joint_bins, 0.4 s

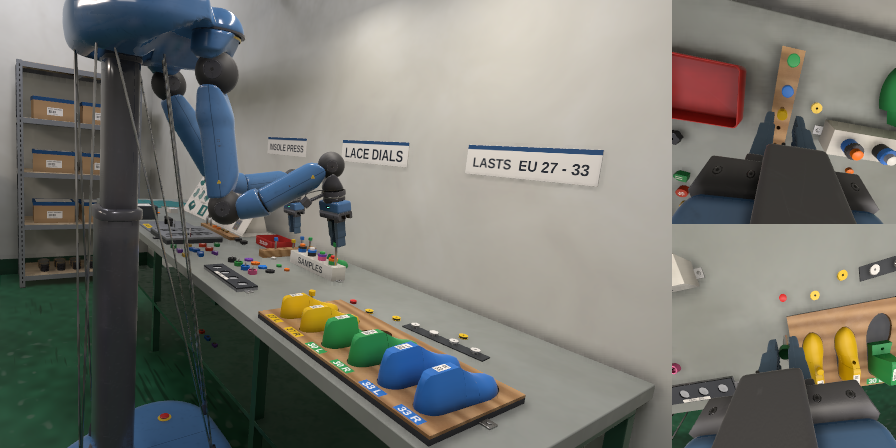R joints 35 1 122 6 -113 -32, 393 -409 192, 19 -3 -98, -1 -100 3, 16. L joints -3 25 74 0 -91 3, 619 190 111, 14 0 -99, 0 -100 0, 28. Torso joints 816. Base. Camera -393 -1423 436, 60 79 -15, 80 -59 9

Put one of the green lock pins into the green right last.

176 150 102 133 128 83 0 128 128 128 128 128 128 75 128 128 128 128
